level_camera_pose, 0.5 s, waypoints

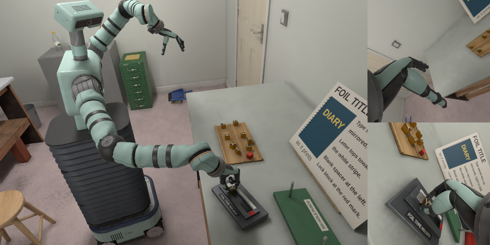R 97 658 558, 9 98 -18, 89 0 45, 7, tips 13 26 104, 13 55 105, 6 37 53. L -88 363 1158, 0 100 0, -96 0 -28, 81, tips 13 10 103, 18 -89 104, 3 -90 105. Base. Camera 1554, -6 56 83, 100 10 0
R524665390509598482589500545007t500500500i500500500m500500500 L478591539500600500404500472081t500500500i500500500m500500500 B500500500

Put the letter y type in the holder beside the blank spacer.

R524665390509598482589500545008t500499500i500501500
